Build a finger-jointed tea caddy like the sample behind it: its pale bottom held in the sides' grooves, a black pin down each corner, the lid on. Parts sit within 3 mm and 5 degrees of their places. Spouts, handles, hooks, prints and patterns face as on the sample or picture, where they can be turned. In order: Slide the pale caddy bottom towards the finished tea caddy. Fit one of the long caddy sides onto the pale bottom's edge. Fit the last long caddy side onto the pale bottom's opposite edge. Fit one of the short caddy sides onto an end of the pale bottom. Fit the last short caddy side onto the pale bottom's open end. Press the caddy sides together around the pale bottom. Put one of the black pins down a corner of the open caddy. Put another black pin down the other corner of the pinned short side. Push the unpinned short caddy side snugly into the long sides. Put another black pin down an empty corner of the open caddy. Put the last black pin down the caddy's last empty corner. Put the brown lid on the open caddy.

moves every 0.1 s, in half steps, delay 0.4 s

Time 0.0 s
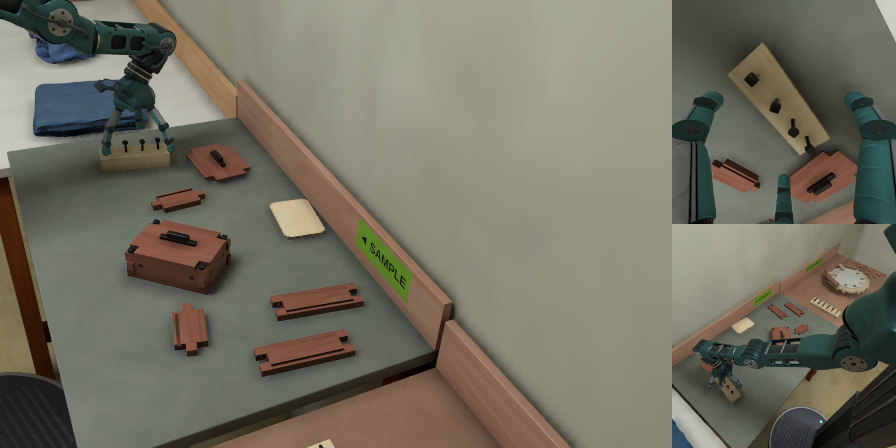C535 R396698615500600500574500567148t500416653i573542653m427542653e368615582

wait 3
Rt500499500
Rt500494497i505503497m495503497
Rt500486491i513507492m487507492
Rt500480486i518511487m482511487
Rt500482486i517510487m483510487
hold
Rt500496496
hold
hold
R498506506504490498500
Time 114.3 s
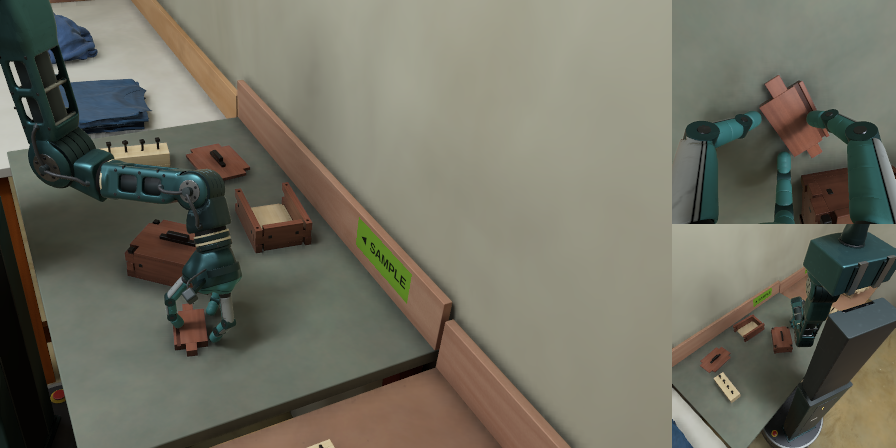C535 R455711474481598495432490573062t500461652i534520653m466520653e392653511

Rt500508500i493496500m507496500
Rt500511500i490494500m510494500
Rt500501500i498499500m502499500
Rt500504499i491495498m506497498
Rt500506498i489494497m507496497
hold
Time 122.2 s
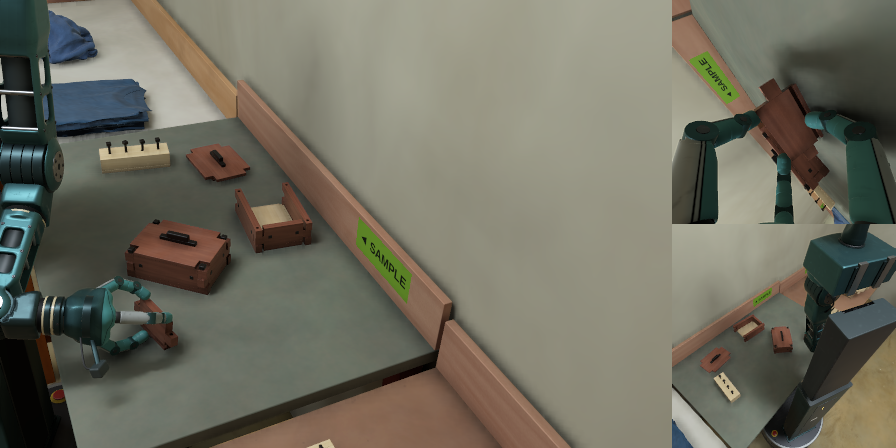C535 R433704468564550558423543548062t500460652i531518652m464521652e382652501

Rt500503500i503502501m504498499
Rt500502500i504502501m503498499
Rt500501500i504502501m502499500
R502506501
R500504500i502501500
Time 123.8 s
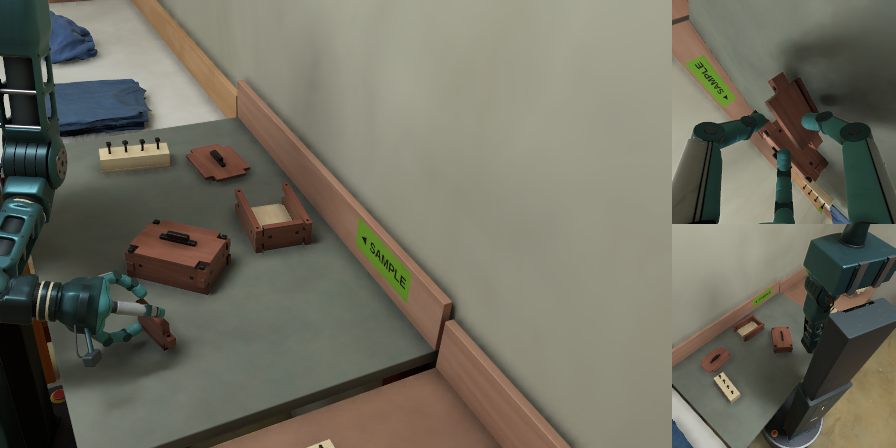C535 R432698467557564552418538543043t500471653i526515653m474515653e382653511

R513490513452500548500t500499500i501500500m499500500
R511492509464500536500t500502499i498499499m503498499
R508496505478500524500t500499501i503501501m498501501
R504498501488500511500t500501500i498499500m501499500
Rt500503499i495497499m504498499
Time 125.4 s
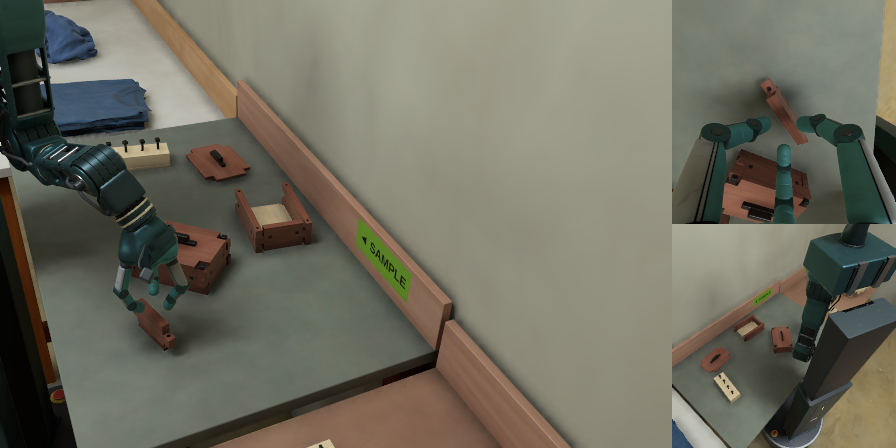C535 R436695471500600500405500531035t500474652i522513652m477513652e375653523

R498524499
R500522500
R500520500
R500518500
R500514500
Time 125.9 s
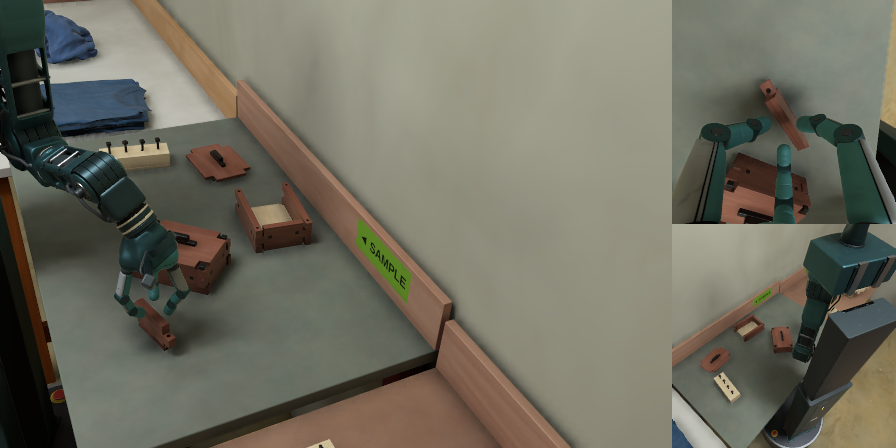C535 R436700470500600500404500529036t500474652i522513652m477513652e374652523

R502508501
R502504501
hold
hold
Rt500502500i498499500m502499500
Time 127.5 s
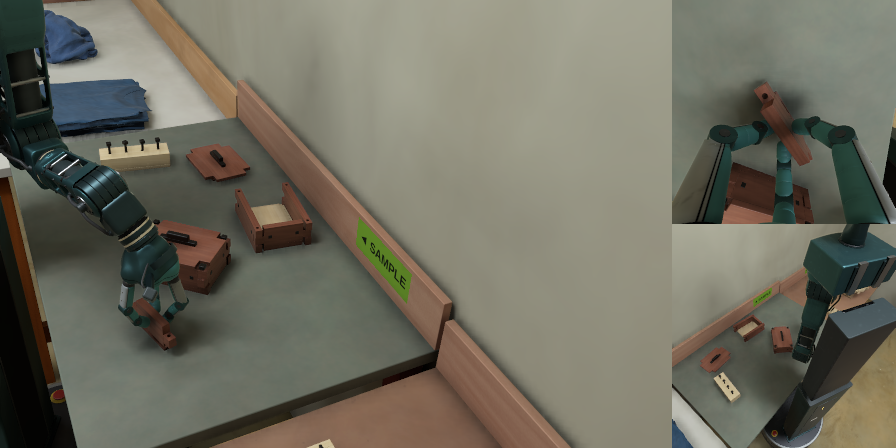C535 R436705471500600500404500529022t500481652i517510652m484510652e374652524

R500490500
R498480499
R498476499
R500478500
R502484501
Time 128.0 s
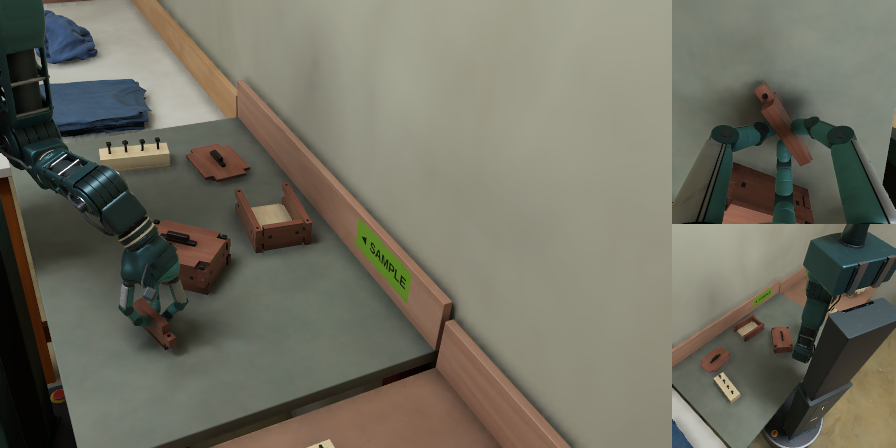C535 R436704471500600500404500529018t500483651i516509652m486508651e374652524

hold
hold
hold
R503500499
R507500500 B497500500
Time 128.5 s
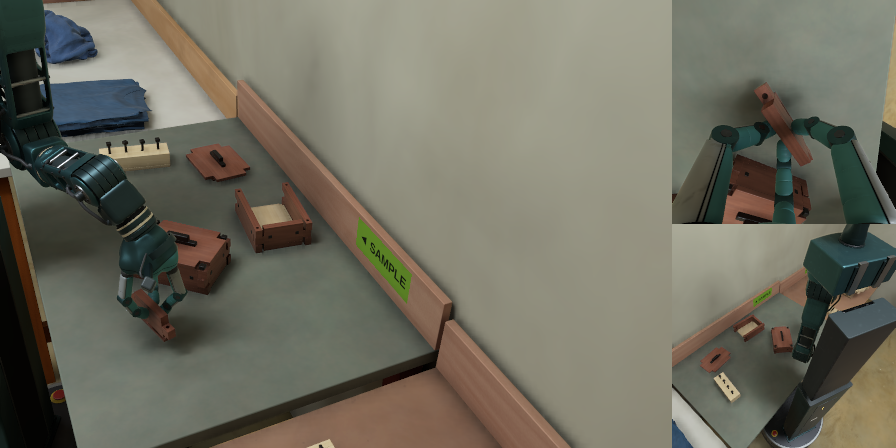C535 R436699471500600500404500529018t500483651i516509652m486508651e374652523

R513500499 B493500500
R516500501 B490500500
R521498501 B488500500
R525498502 B486500500
R528498501 B486500500
R528500501 B486500500
R526500500 B487500500
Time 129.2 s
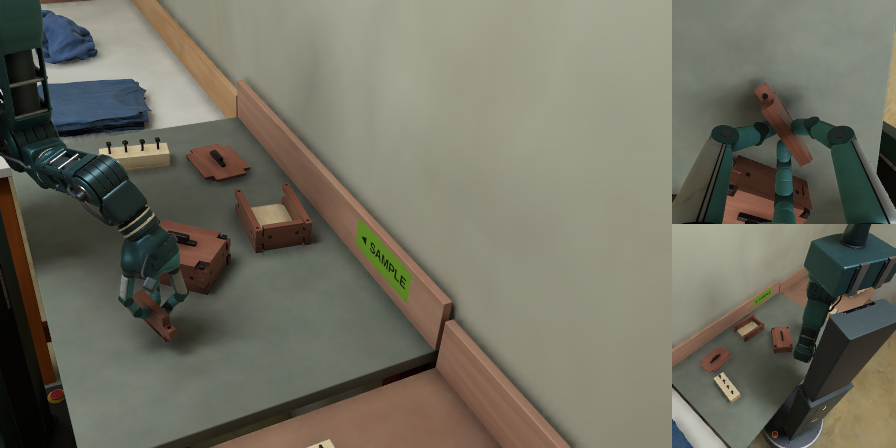C535 R436700471500600500404500529018t500483651i516509652m486508651e372653521

R522500500 B489500500
R516500501 B492500500
R512500500 B495500500
hold
hold
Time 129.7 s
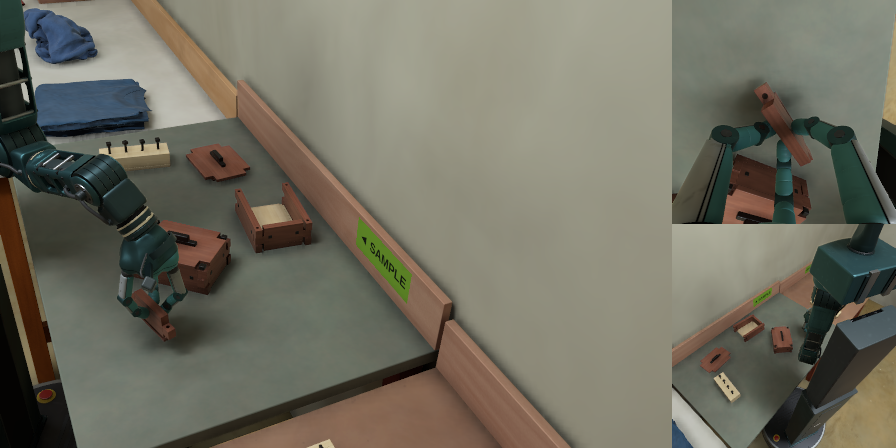C535 R436699470500600500404500529018t500483651i516509652m486508651e369653517

R502488516501496498500
R503474533499492497500
R502454559501484496500
R505440580500478493500
R509432596499474490500
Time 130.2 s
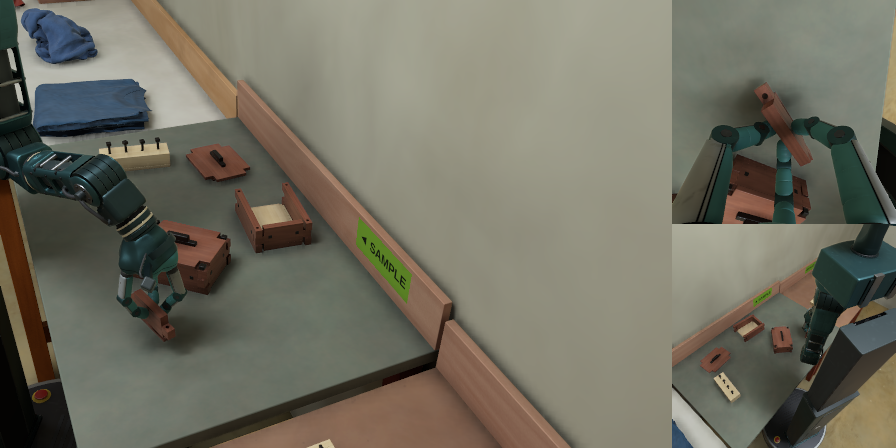C535 R436699471500600500404500529018t500483651i516509652m486508651e368653516

R516432604499470487500
R523440608496466483500
R527452613499464480500
R529464617503462478500
R528476618510462478500
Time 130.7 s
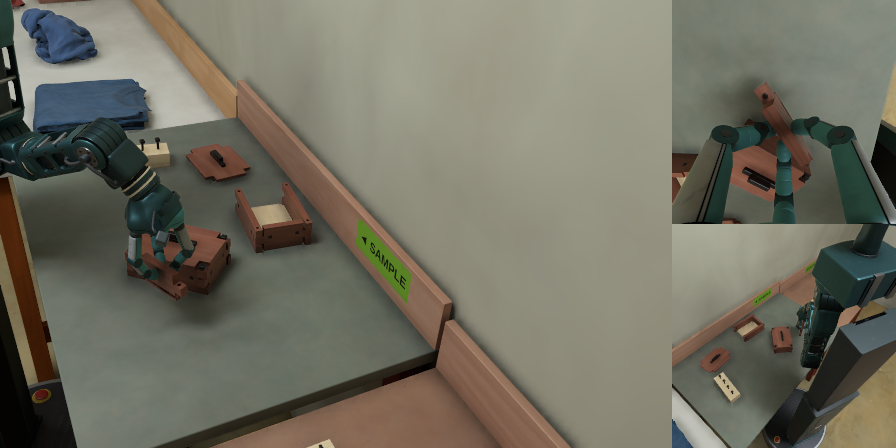C535 R438685489507600499401507511018t500483651i516509652m486508651e361653519

R524484621518462480500
R520490623523462484500
R517496625526464489500
R514500626529468492500
R518506623524470496500
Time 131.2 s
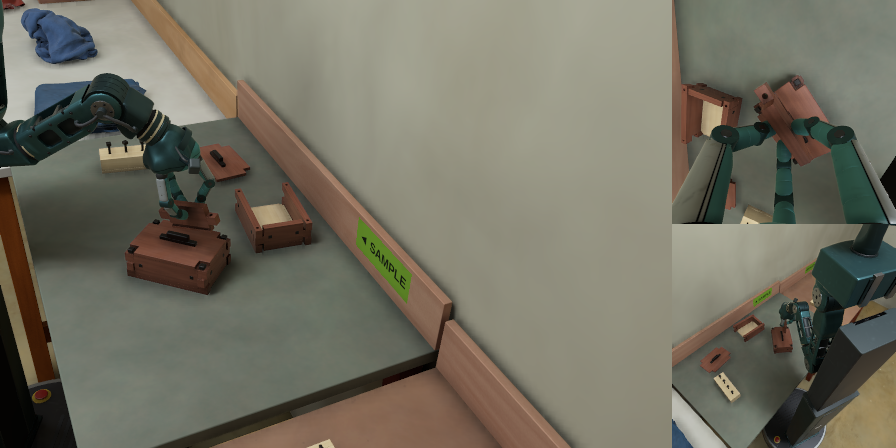C535 R445675519524597506405525479018t500483651i516509652m486508651e355652515

R523514622517468499500
R531530618505468503500
R542544608494470506500
R554562597476470508500
R565574580462472511500
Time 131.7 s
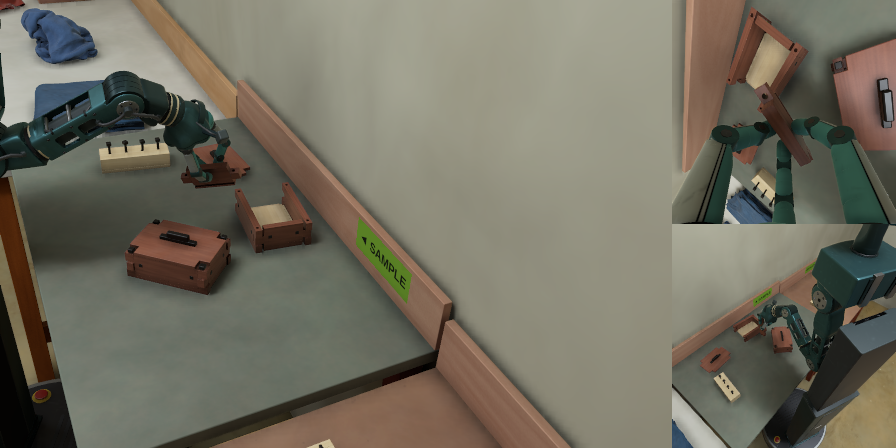C535 R450675552525591532417538459018t500483651i516509652m486508651e362653512

R570580565454474513500
R567578548451478513500
R551560531460484510500
R534540517472490506500
R516520505486494503500
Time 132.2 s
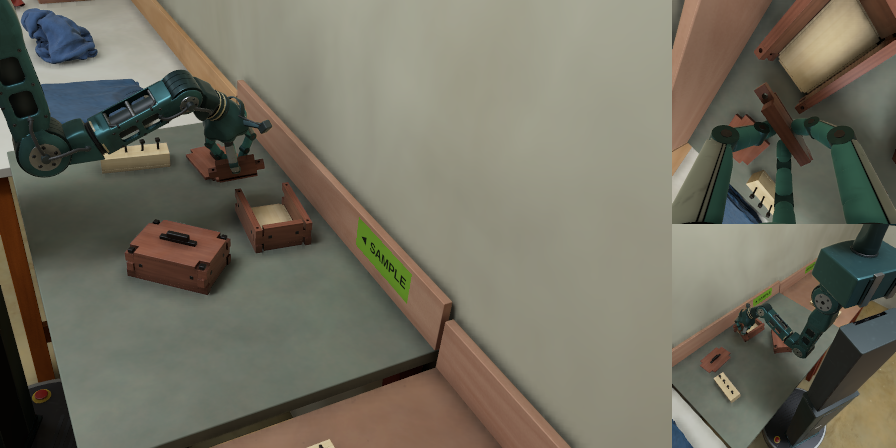C535 R462690577510598520429521433018t500483651i516509652m486508651e390650525

R504504501
hold
hold
hold
hold
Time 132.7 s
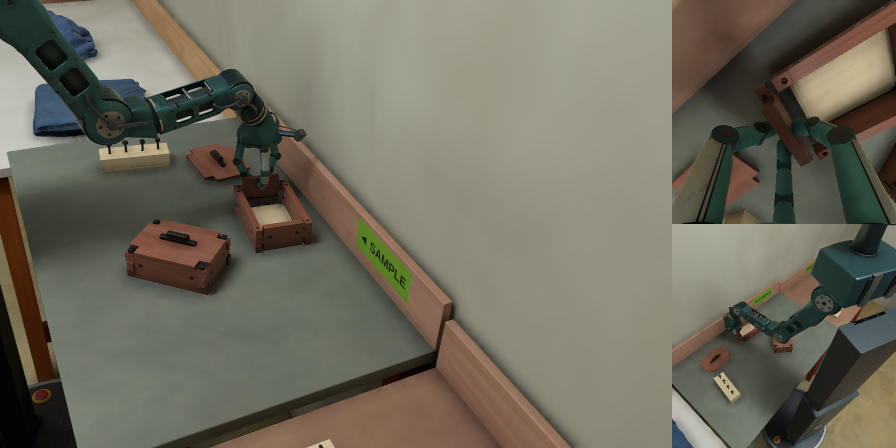C535 R471701583502600494437496423018t500483651i516509652m486508651e404643536

R501510496501502498500
R499516490504502498500
R498518492504502498500
R501514496m504498499
Rt500500499i496498498m501499500
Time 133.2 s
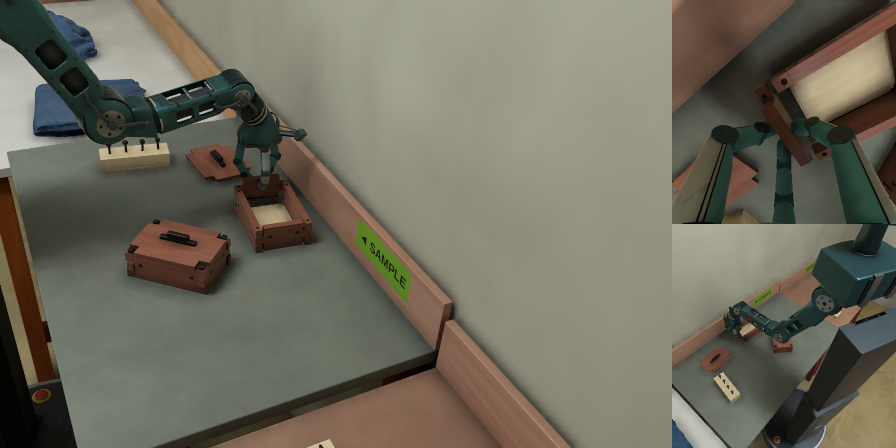C535 R471701582502600495437497423018t500483651i516509652m486508651e403644536

Rt500496501i501501500m497502501
Rt500493501i504503500m493504501
Rt500493501i505503500m493504501
Rm495503501
hold
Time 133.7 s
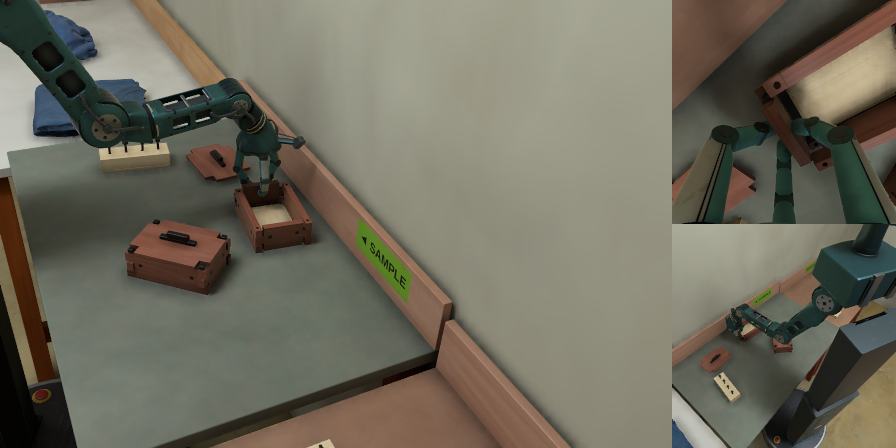C535 R471705581503600496435499424019t500483651i517510652m486508651e402645534

hold
Ri499500500
hold
hold
R499506502494498498500t500498500i502501500m498501500
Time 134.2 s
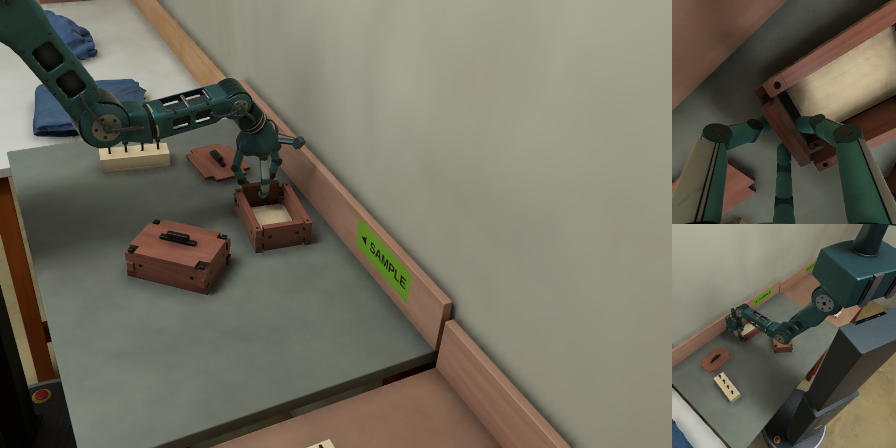C535 R471705581503600496436499424033t500475652i521512652m479512652e402645534

R501514503486498496500
R501522503478498493500m498501500
R501526503474500493500
R501522498478498493500
R504512493486498496500
R504506486
R505502484498500499500i501500500
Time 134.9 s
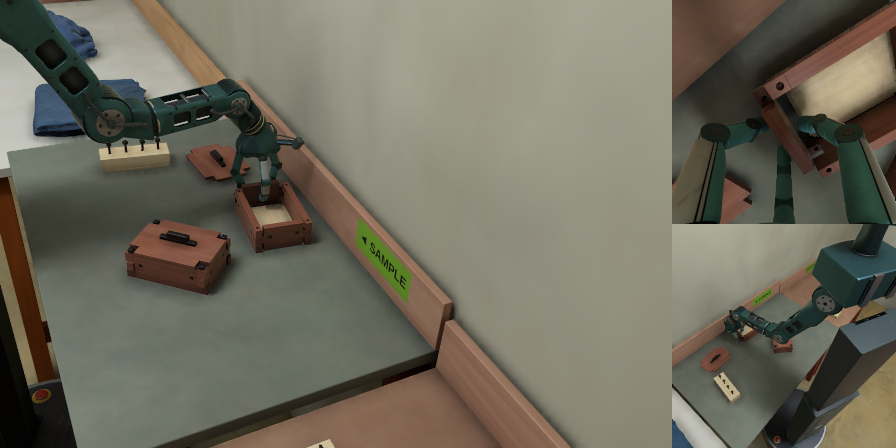C535 R471709581507598482436491424037t500473652i523513652m477514652e403643539

R506500483
R505500484
R503500488
R502500494
R501496498502500501500
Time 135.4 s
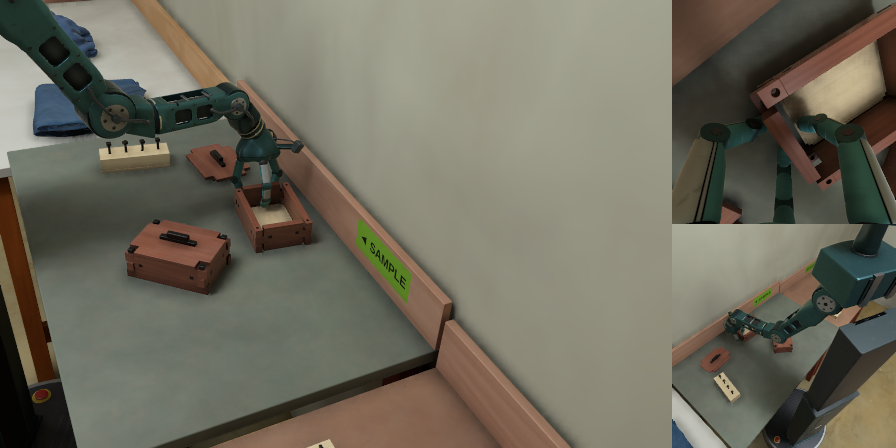C535 R473711578509597476437487424037t500473652i523514652m476514653e404643539

R500492500508500503500
R500480500519500508500
R501468498527500510500
R502458497528500511500
R501454496525500509500
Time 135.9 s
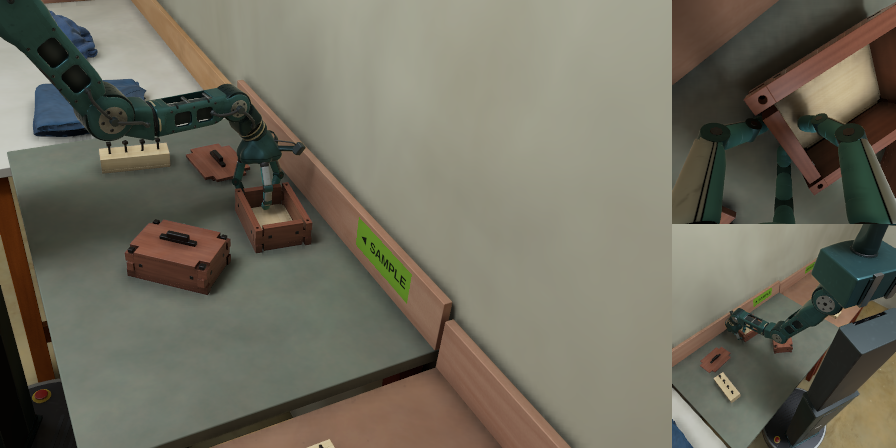C535 R473710576509597479437489423038t500473652i524514652m476514653e403643538

R501452498516500505500
R500456500507500504500
R500466500
R500478500
R500490500
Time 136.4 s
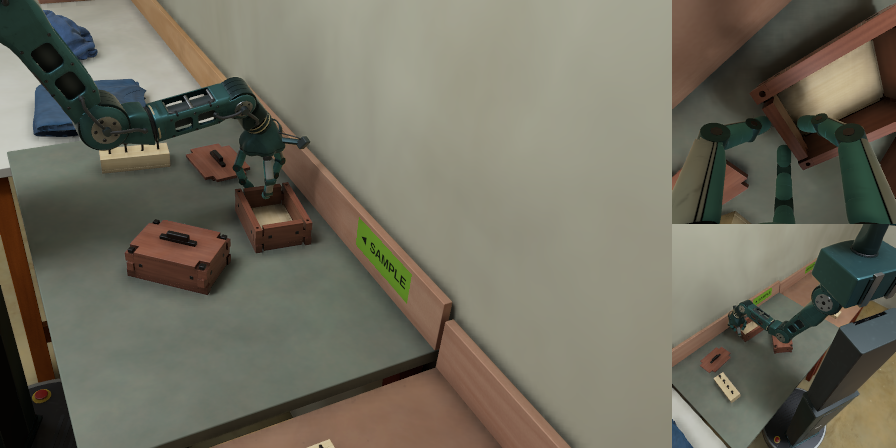C535 R473700576501600500437501422038t500473652i524514652m476514653e403645532

R500496500
hold
hold
R500492500
R500480500
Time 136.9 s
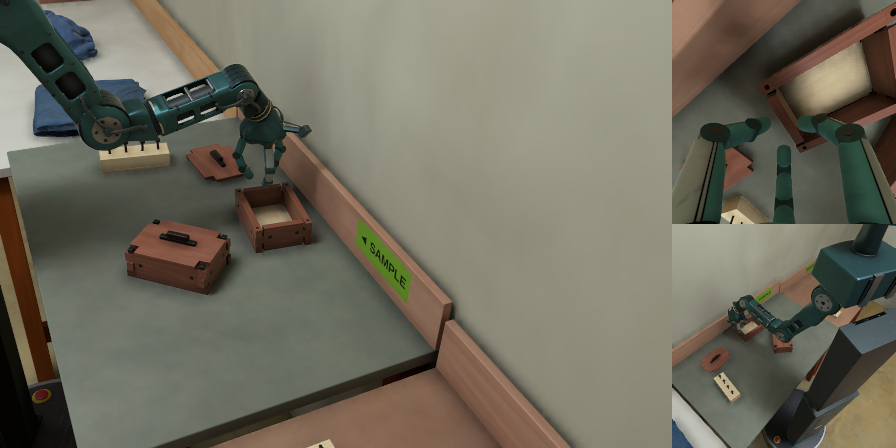C535 R473694576500600500437500422038t500473652i524514652m476514653e404644532

R500466500
R500456500
R500450500
R500452500
R500462500
R501474498
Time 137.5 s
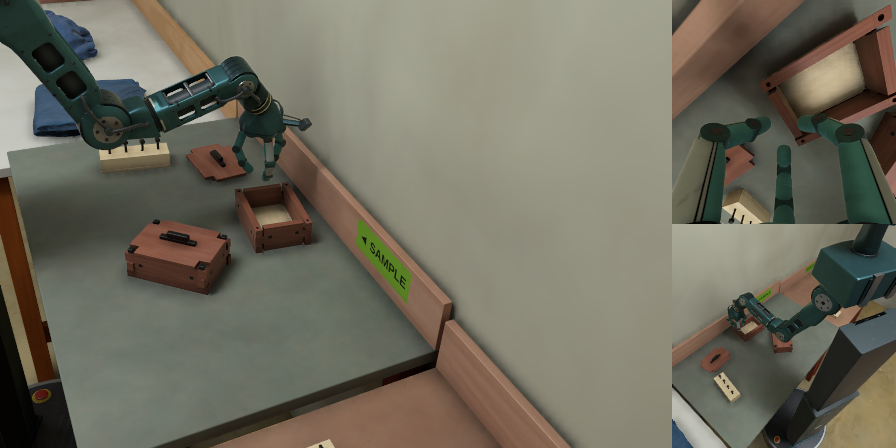C535 R473688576500600501437500422038t500473652i524514652m476514653e404644532

R501486498
hold
hold
hold
Rt500495501i504502501m496502501
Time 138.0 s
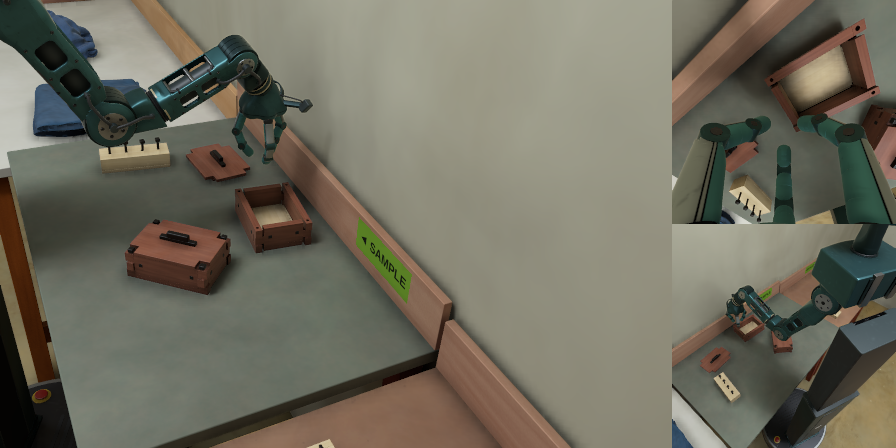C535 R473679576500600500437500422038t500473652i524514652m476514653e406643533

Rt500475505i521512504m479512504
Rt500447500i547527499m453527499
Rt500438489i560535487m442534488
Rt500446479i550529480m450529480
Rt500469482i529517483m470517483
Rt500486491
hold
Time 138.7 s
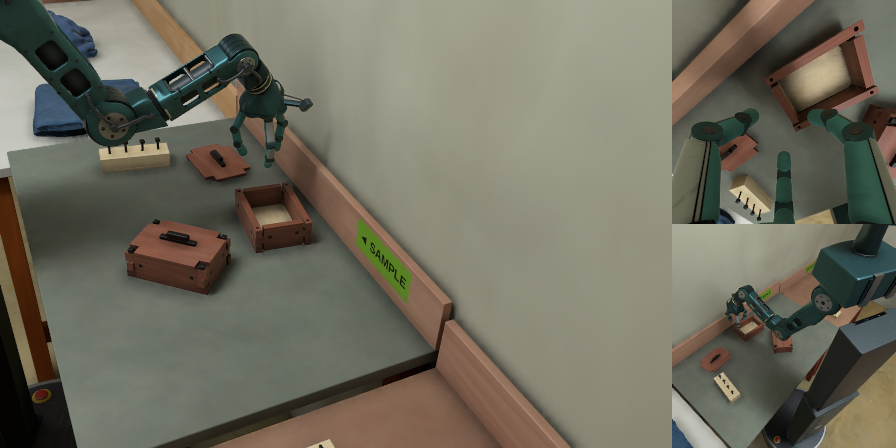C535 R473679576500600500437500422111t500434656i555532656m445532656e406643533

Rt500493494i502501499
hold
hold
hold
R499502497t500504504i497498502m503498502
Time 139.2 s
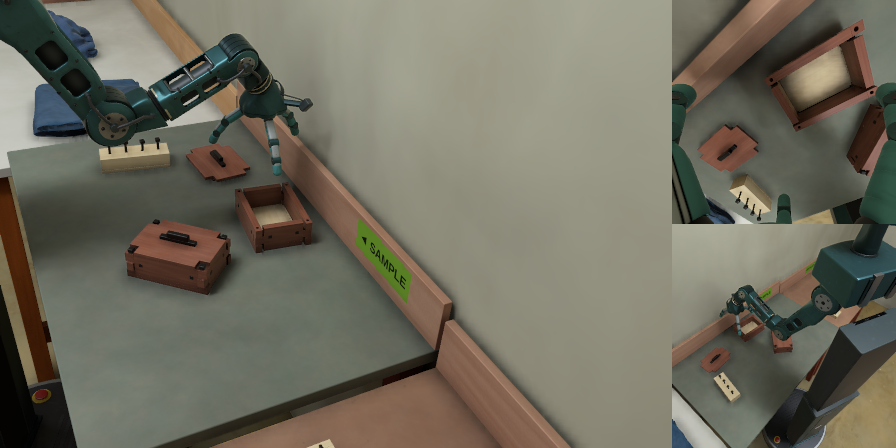C535 R473679576500600500437500422148t500393637i593554638m406554637e406643533

R501514479t500510508i492495505m508495505
R505530456t500513510i489494508m511494508
R518552428t500512509i490494508m510494508
R533566412t500509507i491495507m509495507
R537560424t500509505m510494507
R532544447t500502501i494496504m506497504
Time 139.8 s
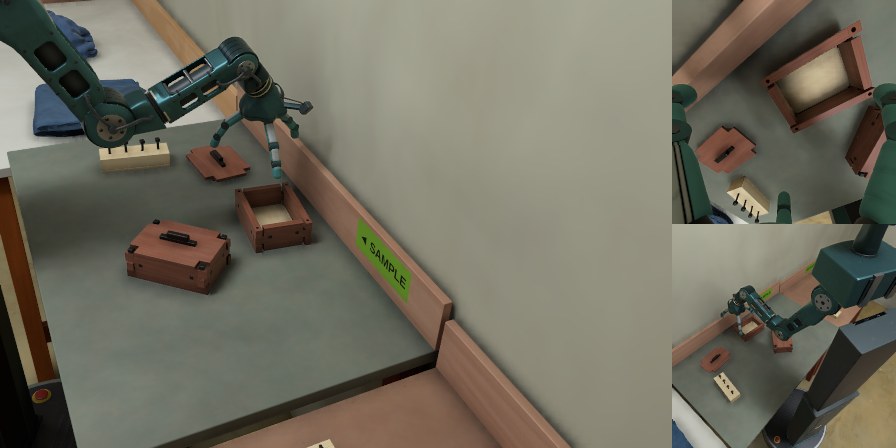C535 R473682572500600500437500422148t500401643i588551642m412551642e405644531

R519522474t500502501i494497504m505497503
R507508493
R500500500t500502501i498499501
Rt500501500i496497502m504498502
Rt500505501i492495503m508495503
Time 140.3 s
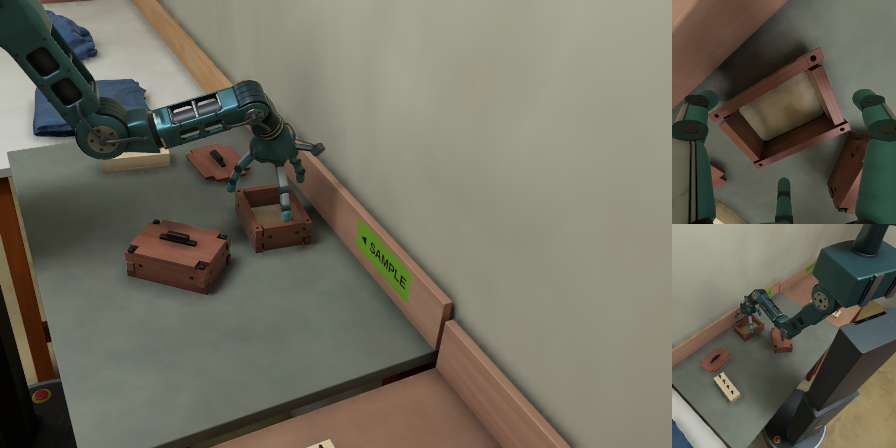C535 R481695556500600501437500422148t500411650i577545650m424544650e407645524

R500500500t500501501i501500500m499500500
hold
hold
hold
R500506500
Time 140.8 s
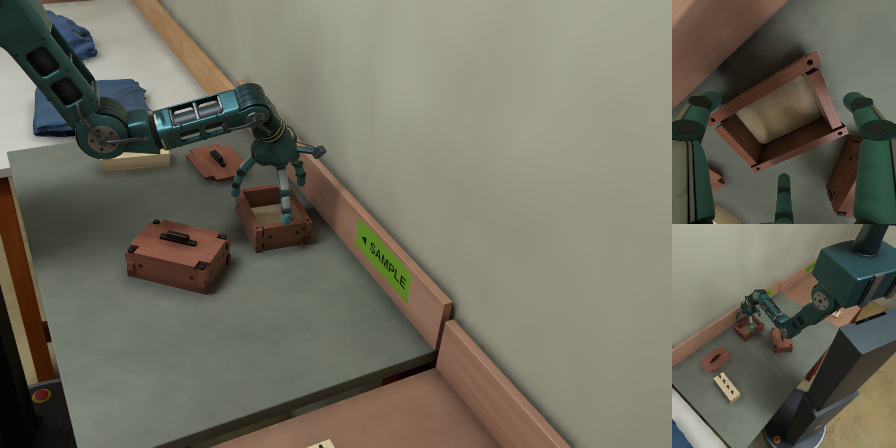C535 R481695556500600500437500422148t500415651i571541653m430541653e407645524

R500512500
R500520500
R500526500
R498528499
R498526499
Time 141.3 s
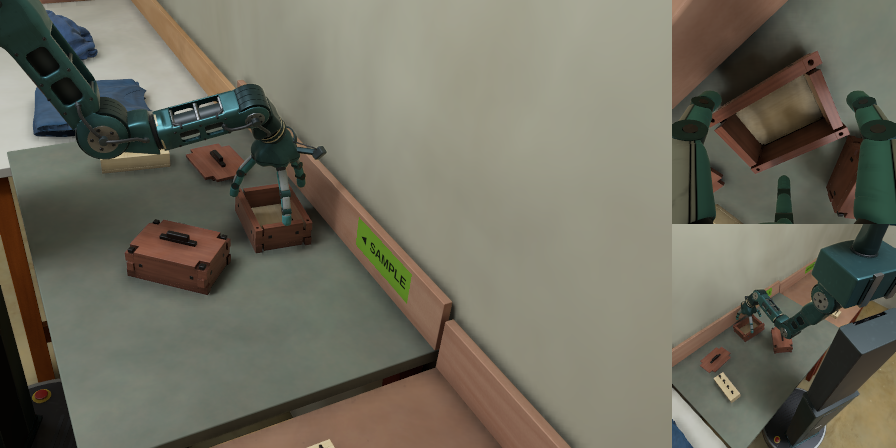C535 R481696556500600500437500422148t500414652i575543652m425543652e407645524

R501522498
R501520498
R500518500
R500520500
R500514500
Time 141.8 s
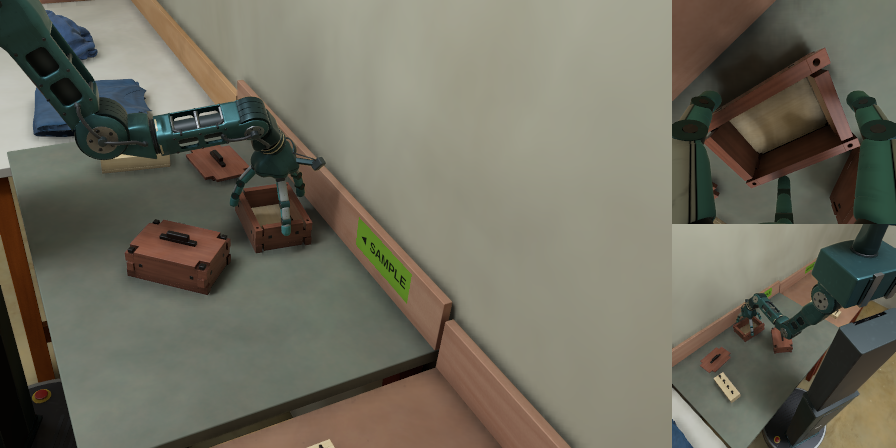C535 R481703556500600500437500422148t500414652i575543652m425543652e406645524

R500508500t500504501i496498501m503498501
R500504500t500510501i491495501m508495501
R500504500t500513501i489494501m511494501
Rt500502500i490494500m499500500
Rt500503502i493496503m507496503
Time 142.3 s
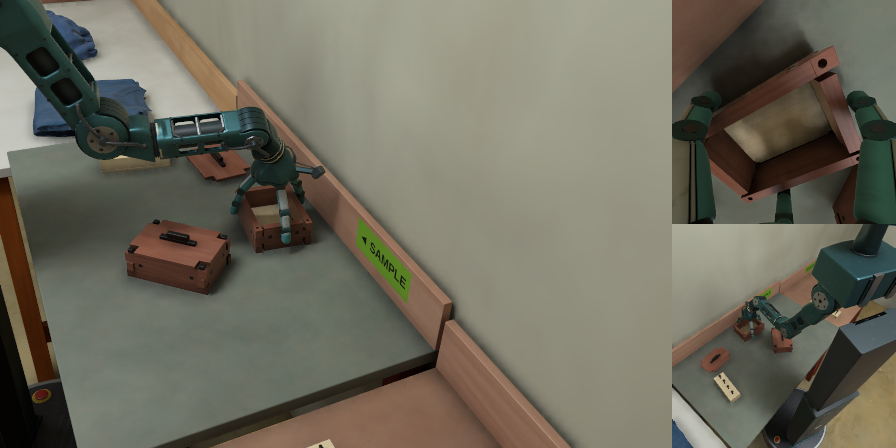C535 R481707556500600500437500422148t500415652i574543652m426543652e406645524

Rt500514504i480488505m522487505
Rt500528504i465480503m540477503
Rt500530502i460477499m540477500
hold
Ri461477498
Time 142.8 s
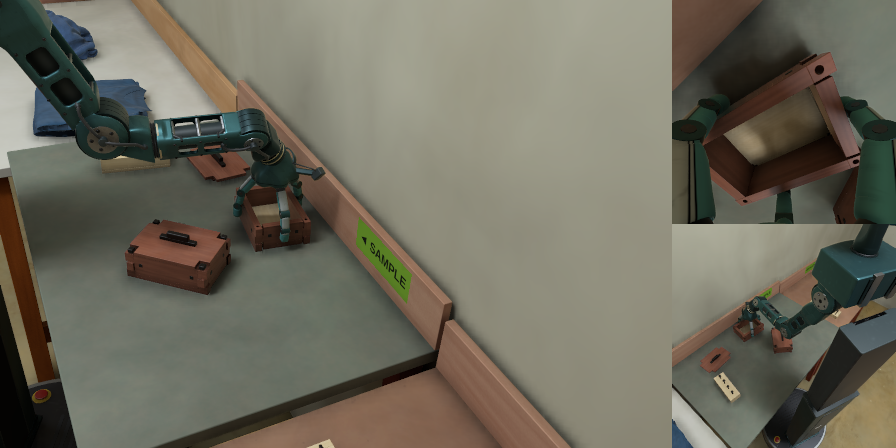C535 R481707556500600500437500422130t500425654i562536655m436537655e406645524

R500502500501500498500
Rm538479499
Ri461477498m538479499
Ri461477498m538479499
Ri462477498m538479499
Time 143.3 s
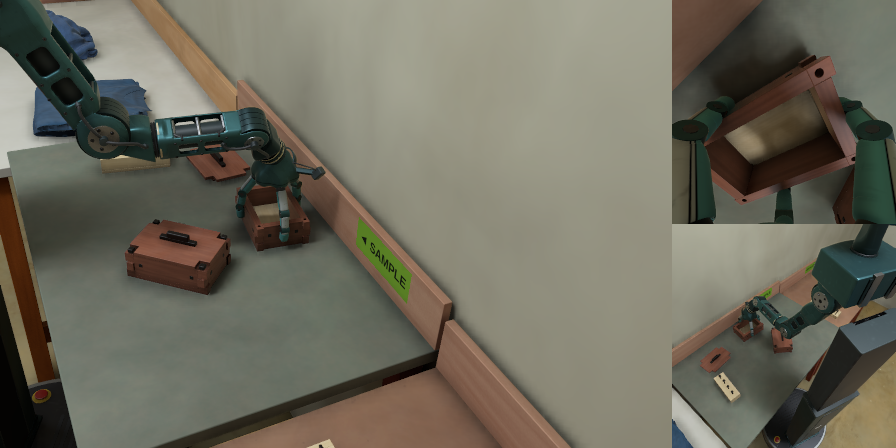C535 R481707556500600499437499422126t500428654i560535655m438536655e407644525

Ri462477498m538479499
Ri462476498m538479499
Ri462476498m538480499
R500500500t500517502i477486501m523488502
Rt500503501i496498501m504498501
Rt500499500i501500500m499500500
R500498500t500499500i501501500
Rt500499501i501501501m499500501
Rt500499501i502501501m499501501
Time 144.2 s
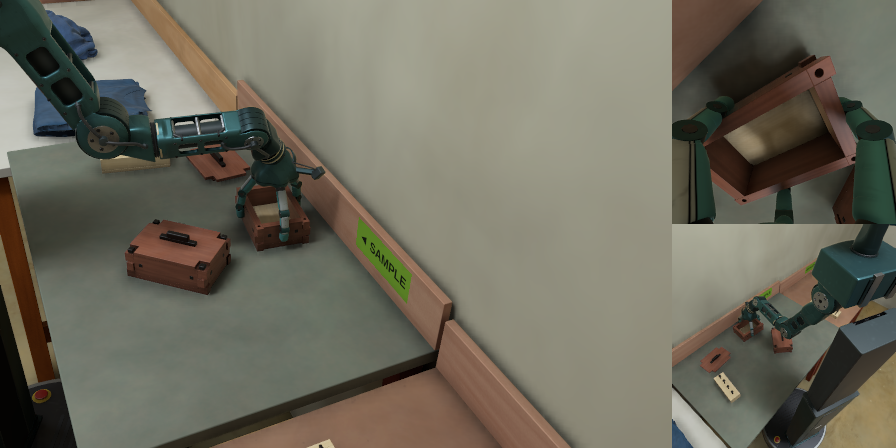C535 R481707556500600499437500422130t500425654i562536655m437537655e406645524

Rt500492499i508504498m492504498
Rt500489497i511506496m489506496
R500496500t500490496m488507494
R500484500t500497498i505503498m495503497
R500468500m501500500
R500456500
R500452500
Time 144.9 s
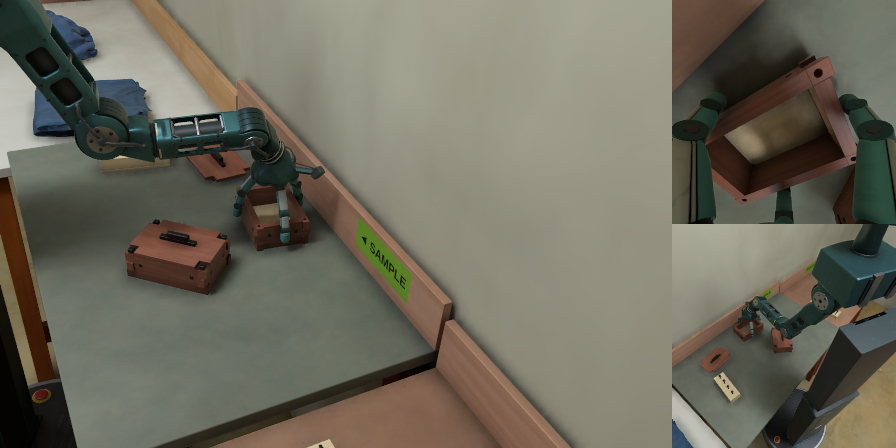C535 R481707556501600500437500422148t500414652i571541653m427542652e406645524

R500456500
R500470500
R500486500
R500496500
hold
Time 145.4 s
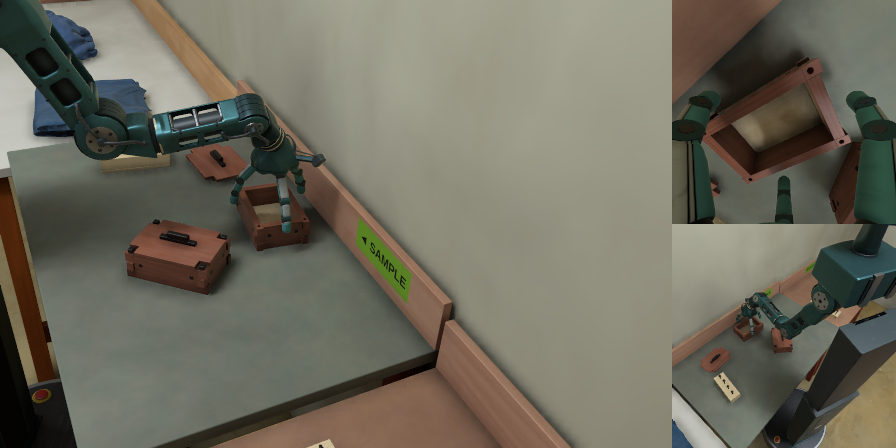C535 R481697556501600500437501422148t500413651i574543652m426543651e406645524

hold
hold
Rt500501501
Rt500502501i499500500
Rt500502501i499499501m501499501
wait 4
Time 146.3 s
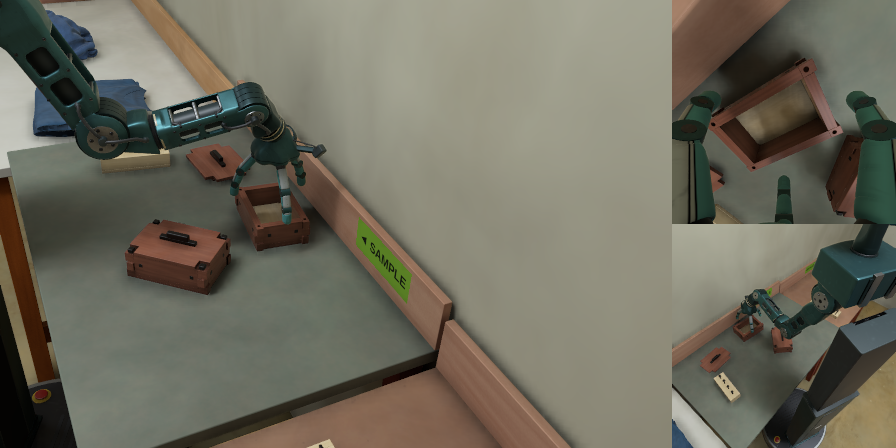C535 R481695556501600500437500422148t500415652i573542653m427542652e406645524

hold
R494498506501488498500t500505500i496498500m504498500
R486494510501474496500t500511500i491495500m509495500
R476488518500454493500t500512500i490494500m510494500
R468486524499438490500t500510500i491495499m510494500
R462484530499426487500t500507500i491495499m510494500
R459486533498422484500t500505500i491495500m510494500
R459488533496422483500t500505500i490494500m510494500
